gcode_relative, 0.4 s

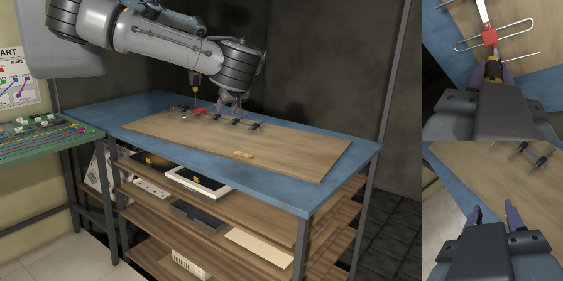R 501 92 211, 0 71 -71, 100 0 0, 50. L 536 634 190, 0 0 -100, -100 -8 0, 33. Base. Camera 66 -1032 568, 29 88 -38, 95 -32 0

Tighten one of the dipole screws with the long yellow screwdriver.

T2 G91 G1 X-1.1 Y-0.4 Z-0.1 A0.1 B-0.2 C-46.6 S23.2
